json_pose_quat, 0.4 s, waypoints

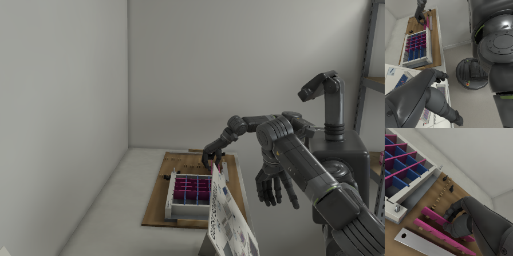R 500 -284 47, 0 0 -100, 98 21 0, 5, tips 15 37 124, 24 57 125, 6 57 125, -10 40 66, -21 39 60. L 177 322 202, -39 16 -91, -42 84 33, 96, tips 15 12 123, 21 -106 124, 4 -106 125, -13 -107 122, -28 -104 102. Base. Camera 196 1338 659, 23 -94 -25, -97 -25 4
{"right": {"position": [0.500, -0.284, 0.047], "rotation": [0.000, 0.627, 0.779, -0.003], "gripper": 0.005, "thumb": [0.015, 0.037, 0.124], "index": [0.024, 0.057, 0.125], "middle": [0.006, 0.057, 0.125], "ring": [-0.010, 0.040, 0.066], "little": [-0.021, 0.039, 0.060]}, "left": {"position": [0.177, 0.322, 0.202], "rotation": [0.173, 0.247, -0.944, -0.131], "gripper": 0.096, "thumb": [0.015, 0.012, 0.123], "index": [0.021, -0.106, 0.124], "middle": [0.004, -0.106, 0.125], "ring": [-0.013, -0.107, 0.122], "little": [-0.028, -0.104, 0.102]}, "base": [0.000, 0.000, 0.000]}

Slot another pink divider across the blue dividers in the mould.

{"right": {"position": [0.499, -0.285, 0.047], "gripper": 0.000, "thumb": [0.015, 0.040, 0.124], "index": [0.024, 0.053, 0.126], "middle": [0.006, 0.052, 0.125]}}
